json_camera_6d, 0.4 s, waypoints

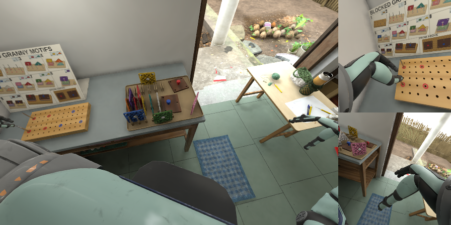R 462 74 459, -40 48 78, 0 -85 52, 81, tips 13 -10 103, 18 89 104, 3 90 105. L -700 47 572, 33 24 91, 69 59 -41, 6, tips 13 -26 104, 13 -52 105, 6 -36 62. Base. Head 20 54. Camera 618, -3 -52 -85
{"right": {"position": [0.462, 0.074, 0.459], "rotation": [-0.917, -0.211, -0.339, 0.001, -0.851, 0.525], "gripper": 0.081, "thumb": [0.013, -0.010, 0.103], "index": [0.018, 0.089, 0.104], "middle": [0.003, 0.090, 0.105]}, "left": {"position": [-0.700, 0.047, 0.572], "rotation": [0.641, -0.767, -0.028, 0.694, 0.595, -0.405], "gripper": 0.006, "thumb": [0.013, -0.026, 0.104], "index": [0.013, -0.052, 0.105], "middle": [0.006, -0.036, 0.062]}, "base": [0.000, 0.000, 0.000], "head": [0.347, 0.941]}

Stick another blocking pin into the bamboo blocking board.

{"right": {"position": [0.463, 0.074, 0.459], "rotation": [-0.916, -0.212, -0.341, 0.001, -0.851, 0.525], "gripper": 0.081, "thumb": [0.013, -0.010, 0.103], "index": [0.018, 0.089, 0.104], "middle": [0.003, 0.090, 0.105]}, "left": {"position": [-0.567, 0.013, 0.557], "rotation": [0.891, -0.452, -0.052, 0.319, 0.703, -0.636], "gripper": 0.006, "thumb": [0.013, -0.026, 0.104], "index": [0.012, -0.053, 0.105], "middle": [0.006, -0.036, 0.062]}, "base": [0.000, 0.000, 0.000], "head": [0.347, 0.941]}
